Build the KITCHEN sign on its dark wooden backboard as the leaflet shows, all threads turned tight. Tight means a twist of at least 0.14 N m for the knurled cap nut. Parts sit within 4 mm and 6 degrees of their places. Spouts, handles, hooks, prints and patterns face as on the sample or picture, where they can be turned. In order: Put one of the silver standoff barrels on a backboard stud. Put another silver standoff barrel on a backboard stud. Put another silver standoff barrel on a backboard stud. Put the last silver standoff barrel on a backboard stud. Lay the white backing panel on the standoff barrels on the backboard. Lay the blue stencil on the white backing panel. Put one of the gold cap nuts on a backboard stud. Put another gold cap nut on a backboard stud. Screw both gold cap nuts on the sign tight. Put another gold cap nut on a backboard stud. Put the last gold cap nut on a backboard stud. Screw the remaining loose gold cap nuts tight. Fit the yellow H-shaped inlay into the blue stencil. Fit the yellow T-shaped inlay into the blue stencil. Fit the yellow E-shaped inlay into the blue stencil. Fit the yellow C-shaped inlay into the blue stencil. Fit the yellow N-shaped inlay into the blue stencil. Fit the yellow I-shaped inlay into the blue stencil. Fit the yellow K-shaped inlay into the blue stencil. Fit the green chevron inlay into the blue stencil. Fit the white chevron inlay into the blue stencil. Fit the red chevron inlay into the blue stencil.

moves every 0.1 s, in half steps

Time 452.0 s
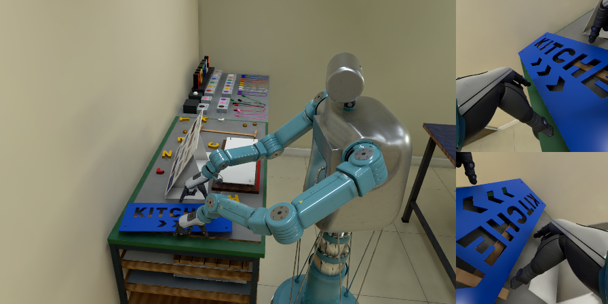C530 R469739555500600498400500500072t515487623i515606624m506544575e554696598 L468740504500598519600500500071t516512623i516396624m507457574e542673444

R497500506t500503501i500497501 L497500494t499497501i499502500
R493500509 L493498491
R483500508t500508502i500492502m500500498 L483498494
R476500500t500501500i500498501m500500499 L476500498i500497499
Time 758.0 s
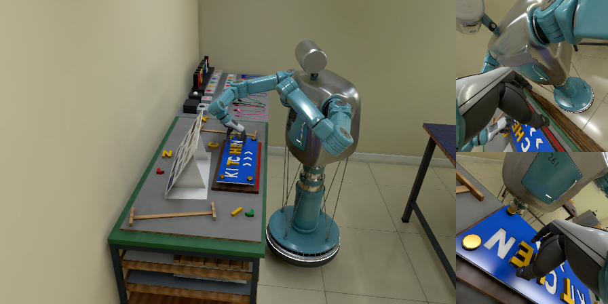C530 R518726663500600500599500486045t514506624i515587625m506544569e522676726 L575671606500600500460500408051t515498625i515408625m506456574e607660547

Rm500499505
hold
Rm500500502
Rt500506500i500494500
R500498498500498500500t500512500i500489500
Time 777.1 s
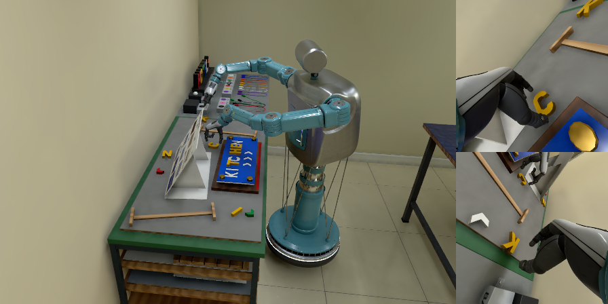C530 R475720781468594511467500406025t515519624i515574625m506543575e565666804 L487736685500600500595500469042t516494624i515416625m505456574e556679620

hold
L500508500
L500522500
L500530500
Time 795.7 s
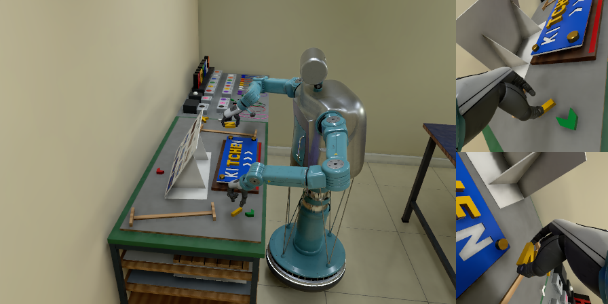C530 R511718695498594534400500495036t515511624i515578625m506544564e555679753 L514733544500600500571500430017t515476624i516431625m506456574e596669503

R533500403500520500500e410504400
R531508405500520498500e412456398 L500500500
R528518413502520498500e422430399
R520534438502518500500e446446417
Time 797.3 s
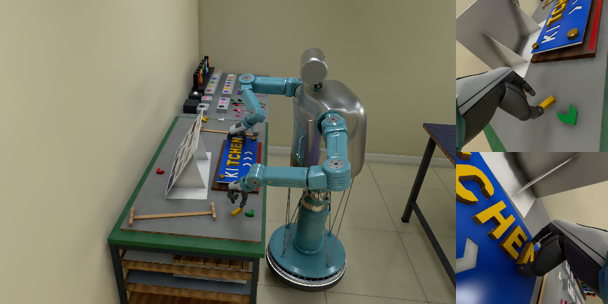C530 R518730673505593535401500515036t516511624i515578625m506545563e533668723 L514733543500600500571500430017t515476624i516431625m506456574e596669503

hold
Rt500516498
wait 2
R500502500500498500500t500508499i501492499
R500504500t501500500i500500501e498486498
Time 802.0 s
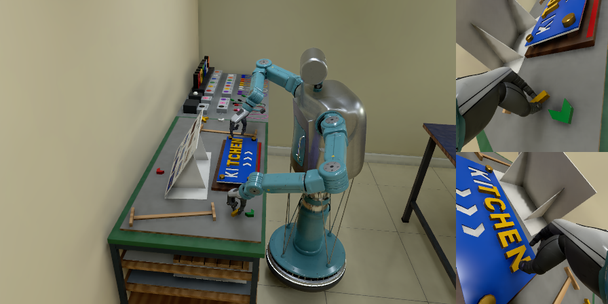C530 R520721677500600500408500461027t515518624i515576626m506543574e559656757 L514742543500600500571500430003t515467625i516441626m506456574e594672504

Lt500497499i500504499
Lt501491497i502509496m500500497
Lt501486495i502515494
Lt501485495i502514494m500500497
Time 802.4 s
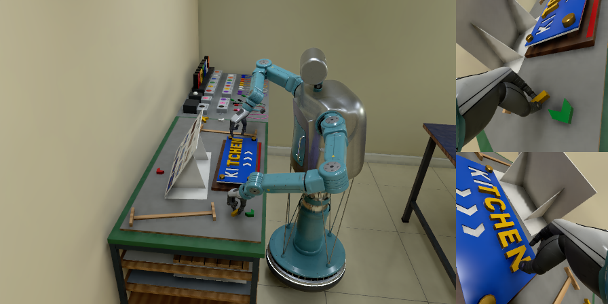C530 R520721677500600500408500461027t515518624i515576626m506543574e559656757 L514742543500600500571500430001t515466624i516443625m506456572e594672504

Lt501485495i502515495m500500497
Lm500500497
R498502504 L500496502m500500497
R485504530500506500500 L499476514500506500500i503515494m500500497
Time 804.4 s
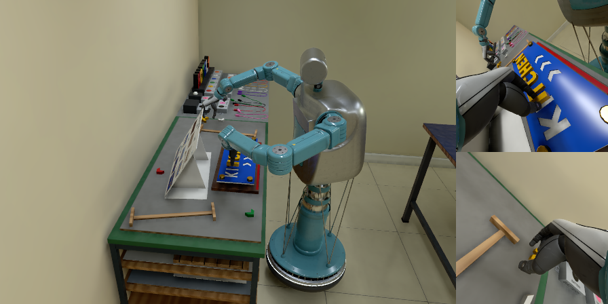C530 R477731755500600499401500512027t515518624i515576626m506543574e571662765 L511725610500600500488500401002t515466624i517443625m507455562e552673533

R452510589502518500500e456498476 L498514504502504500500
R457508580500516500500
R464506566500514502500 Lt503484495
R479506538
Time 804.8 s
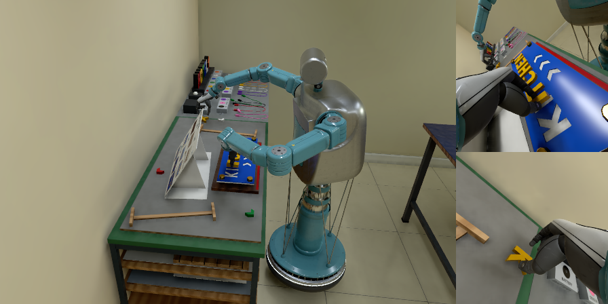C530 R469733770500600499403500523026t515518624i515576626m506543574e562663760 L511726611500600501487501401002t515466624i517443625m507455562e552675534

hold
hold
hold
hold
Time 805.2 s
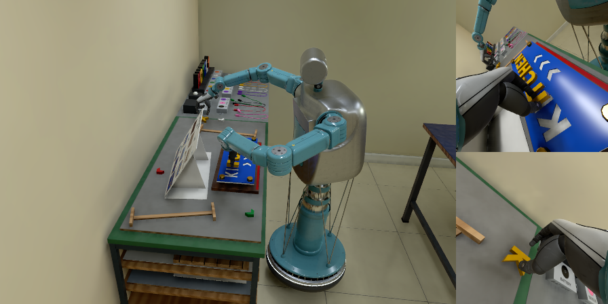C530 R469733771500600499403500523026t515518624i515576626m506543574e561663759 L511726610500600501488501401002t516465624i517443625m507455562e552675534

L500510502498496500500
L498520502498492500500
L498520502
L500514500
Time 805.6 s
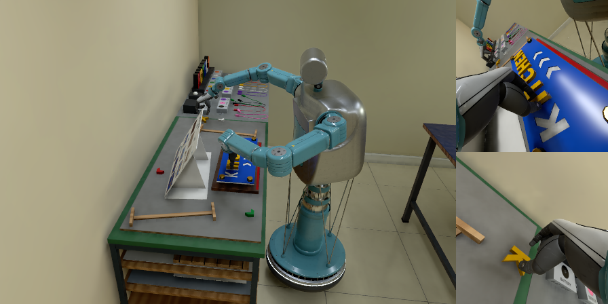C530 R469733771500600500403500523026t515518624i515576626m506543574e561663759 L511729611500600500491500400002t516465624i517443625m507455562e552676534

L500510500
L500506500
L500504500
hold
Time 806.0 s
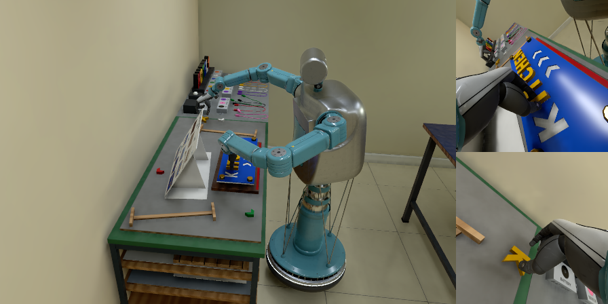C530 R469733771500600500403500523026t515518624i515576626m506543574e561663759 L511730611500600500491500400001t516465624i517443625m507455562e552676534

hold
L500502500500498500500t502488496i501511496
Lt501496499i500504499
Lt500501500i500499500
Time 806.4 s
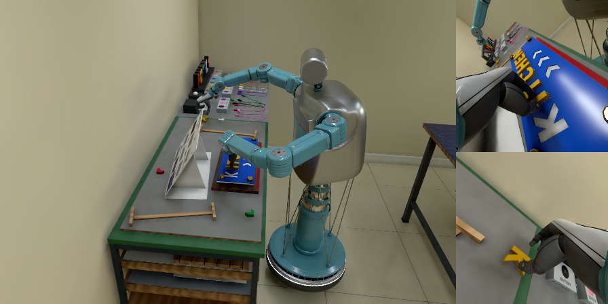C530 R469733771500600500403500523026t515518624i515576626m506543574e561663759 L511730611500600500492500400003t515466624i516442626m507455562e552677534

L500500498500502500500t500501500i500499500
L500498498t500502500i500498500
L500494500t500502500i500498500
L500482500t500504500i500495500m500500502e498484498
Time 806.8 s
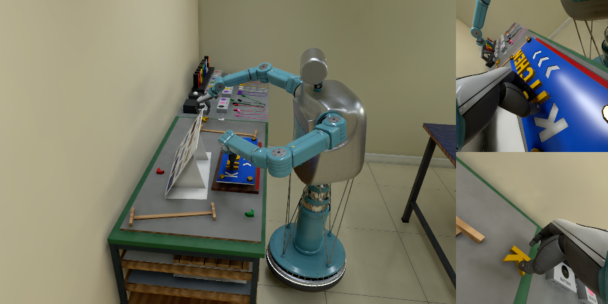C530 R469733771500600500403500523026t515518624i515576626m506543574e561663759 L511730611500600500491500400006t515468624i516439626m507455562e552676534

L500474500i499495500
L500480500i499497500m500501507
Lm500502508
hold
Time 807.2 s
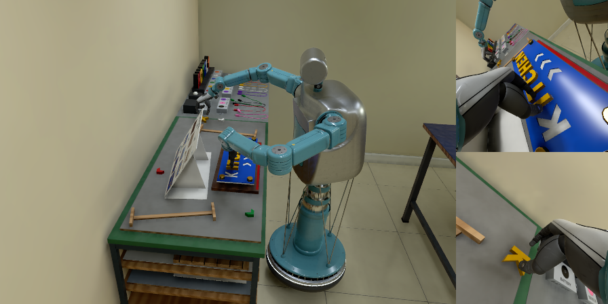C530 R469733771500600500403500523026t515518624i515576626m506543574e561663759 L511726611500600500491500400010t515471624i516435626m507457570e552674533

Lm500499503
Lm500500502
L500500500500482500500t500504500i500496500m500500502
L498500500500448500500
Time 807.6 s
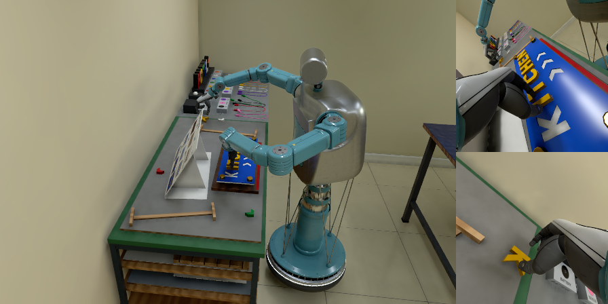C530 R469733771500600500403500523026t515518624i515576626m506543574e561663759 L511726611500600500501500400013t515473624i516434626m507457573e552674533

L500500500500424500500m500500502
L502500500500416500500
L502500502500416500500e516496480
L500500502500414500500
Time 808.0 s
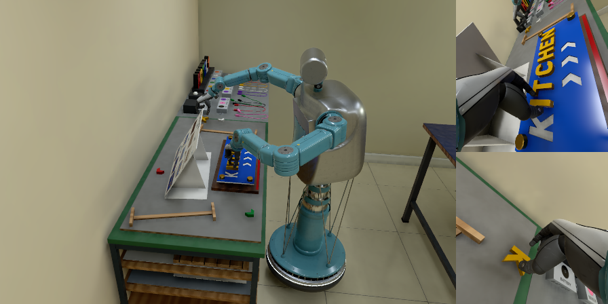C530 R469733771500600499403500523026t515518624i515576626m506543574e561663759 L511727611501600499556499417016t515475624i516432626m507457574e556671527

L498500500500412500500
L498498500502412502500
L498498500502422502500
L498494500500440502500
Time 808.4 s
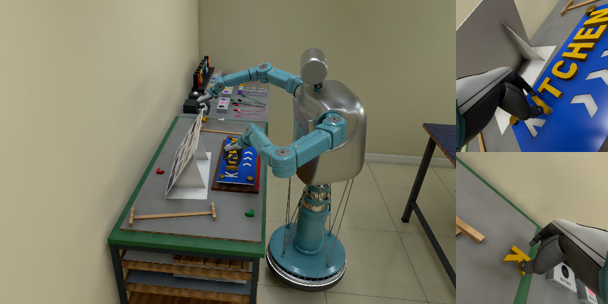C530 R469733771500600500403500523026t515518624i515576626m506543574e561663759 L511726611500600500592500462016t515475624i516431626m507457574e555674530

L498494498500454500500
L500500498500460500500
L502508498500468500500
L502512500
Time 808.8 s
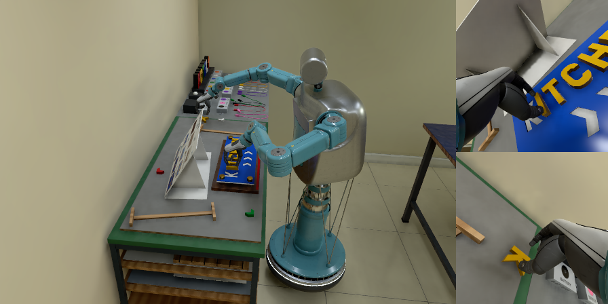C530 R469733771500600500403500523026t515518624i515576626m506543574e561663759 L511727610500600500599500487016t515475624i516431626m507457574e552676534

L500514500
L498514500500500500500
L500516500
L500518500i499500500
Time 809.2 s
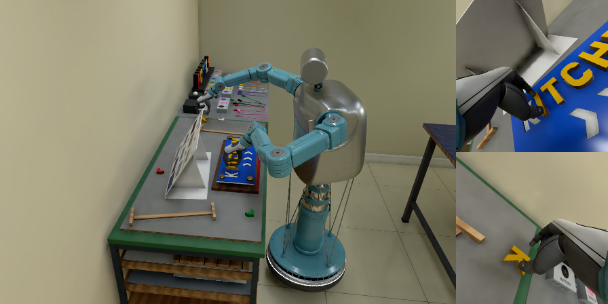C530 R469733771500600500403500523026t515518624i515576626m506543574e561663759 L511728610499600501599501487016t515475624i516433625m507457574e552678535

L502518500t500499500i499499500
hold
hold
R498522500502500500500t500505500i500494500 L502502498t501503500i500494500
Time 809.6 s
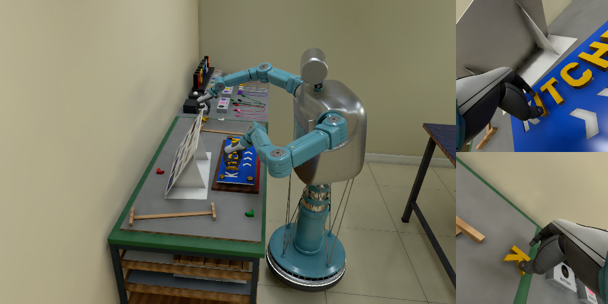C530 R469733771500600500403500523026t515518624i515575626m506543574e561663759 L511728611499600501599501487016t514475624i515432625m507457574e552678535

R500542500 L502486498t501504500i500493500
R500546500t500505500i500493500 L500468500i500494500e496476498
R500534502t500504500i500493500 L500456500i500499500
R500520502t500504500i500493500 L500470500i500501500
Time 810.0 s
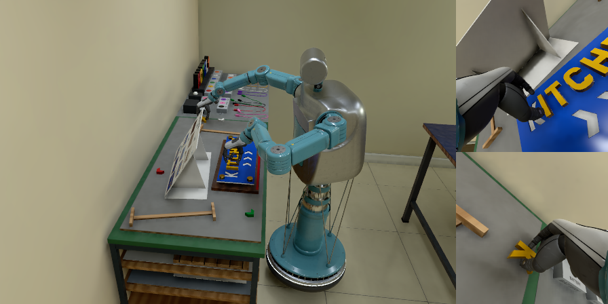C530 R469742771500600500403500523016t515524624i515567626m506543574e560667758 L511722610500600500599500487023t515479624i515426625m507457574e551674535

Rt500504500i500493500 Li500502500
Rt500505500i500499499
Rt500503499i501495498 L500500500
Rt500508498i501490497m500500498 Lt500499500
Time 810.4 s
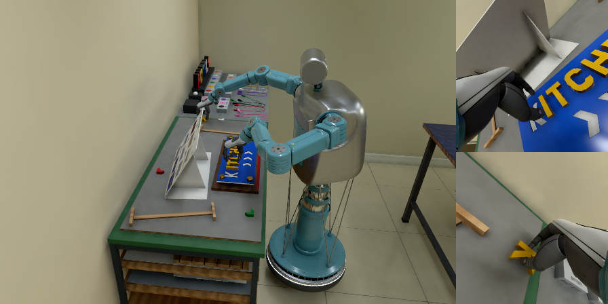C530 R469742771500600500403500523013t515526625i515564625m506543574e559667758 L511721610500600500599500487022t515479624i515428625m507457574e551673535

Rt501512497i502485496m500500497
Rt501514496i502485496m500500497
Rt501515496m500500497
Rm500500497
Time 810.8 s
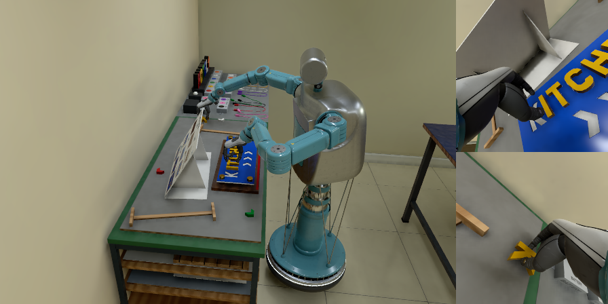C530 R469742771500600500403500523012t515527624i515562625m507544570e559667758 L511721610500600500599500487021t515478624i515428625m507457574e551673535

Ri502485495m500500497
Rm500500497
R500482498500498500500 L501500494500506500500t500506500i500494500
R501450494500494500500m500500497 L504502482500516500500t500509500i500491500
R506428473500486500500 L509504469500528500500
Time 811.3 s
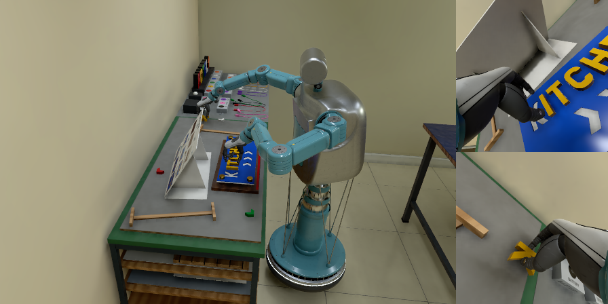C530 R469738770500600500402500521012t515526624i515562625m507544567e561665759 L511721609500600500598500482028t515483624i515423625m507457574e552673532

R515430442500478500500t502515496m500500497 L511508463500534500500
R520446416500472500500e528472517 L510508461500538500500
R523468399500470500500 L510508459500538498500
R524486391500470498500t502516496i503484495m500501498 L510506459500538500500
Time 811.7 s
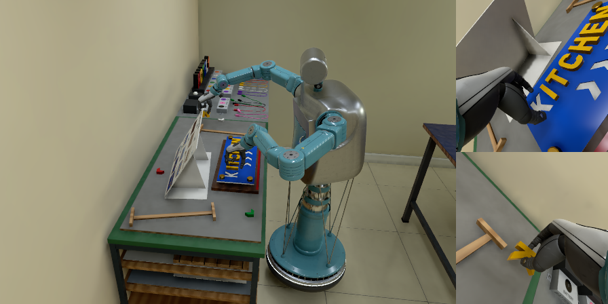C530 R472726757499600501400499506012t515527624i515562625m507544564e567660763 L513723602500600500592500460034t515487624i515419625m507457574e562672522

R526494391500472498500 L508506459500538500500
R526494391498472500500 L508508459500538500500
R526494391498472500500e494492497 L510506459500538500500
R526494391500470498500e485490491 L510506461500538500500
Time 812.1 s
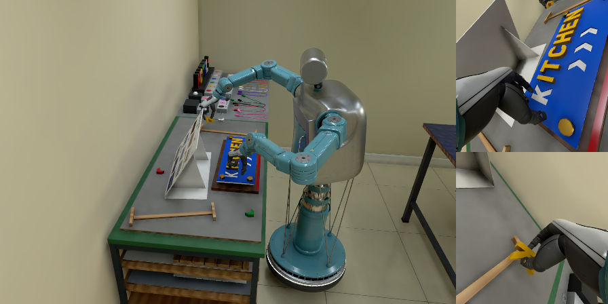C530 R478725732499600501402500482012t515526624i516562626m507545563e567659763 L515724592500600500575500434035t515487624i515419625m507457574e571671514

R524494389500470498500e481490488 L508506459500538500500e532490479
R524494391498472500500e476490484 L510508459500538500500e529492483
R526494391498472500500t502511497i501489497 L510506461500538500500e523494488
R526494391500470500500t501507498i500493498 L510508461500538500500
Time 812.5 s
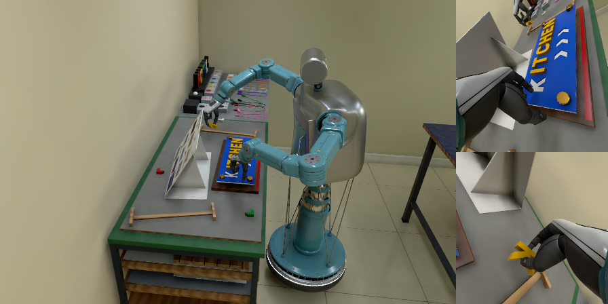C530 R484723709499600501407500462012t516526624i516562626m507545562e562657760 L518726584500600500555500416035t515487624i515419625m507457574e577669510

R524494389500470500500 L508506459498538500500
R524494389498472498500m500500501 L510508459498538500500
R526494391498472498500i501493498 L510508459500538500500
R526494391500472500500e454488456 L510506461500540500500
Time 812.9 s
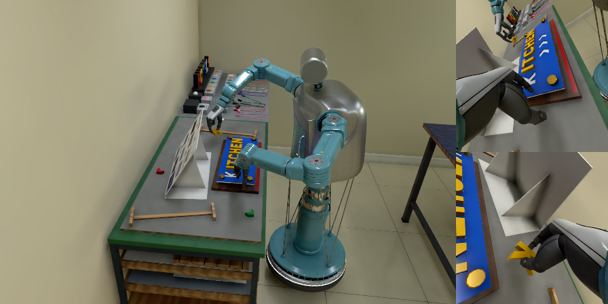C530 R489722686500600500417500444013t516526624i515563626m507545563e554655753 L519727575500600500530500405035t515487624i515419625m507457574e580670509

R526496391500470500500e451484448 L510506461500540500500
R524494391500470500500 L510508461500538500500
R524494391498472500500 L508506459500538500500
R526494391498472500500 L508506461500538500500
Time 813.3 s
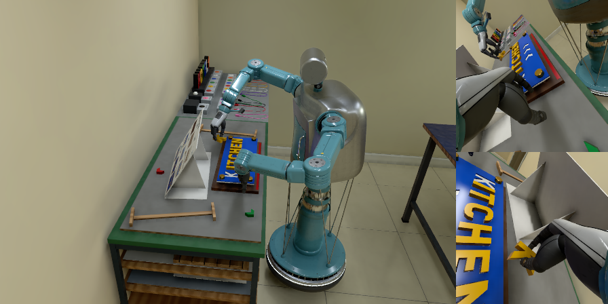C530 R494721663500600501431500428013t516526624i515563626m507545563e544653742 L522728567500600501503501400035t515487624i515419625m507457574e581672509

R526494391500472500500e455490428 L510506461498538500500
R524494391500472500500 L510508461498538500500
R524492391498472500500 L510506459500538500500
R526494391498470500500 L510508459500538498500e487496507
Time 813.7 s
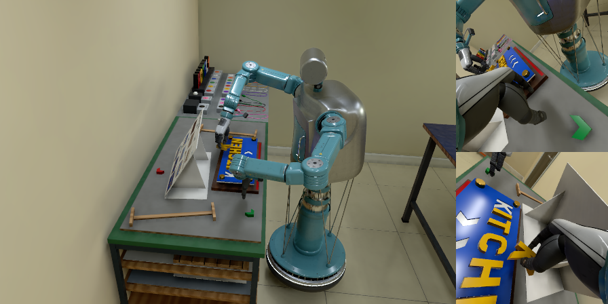C530 R499720640500600500447500415013t516526624i515563626m507545563e535652726 L524730559500600501475500403035t515487624i515419625m507457574e579673510

R526494391500470500500 L510508461498538498500
R524494391500472500500 L508506461498538500500
R524494391500472500500e479510408 L508508459500538500500
R526498393498472500500e485512407 L510506459500538500500
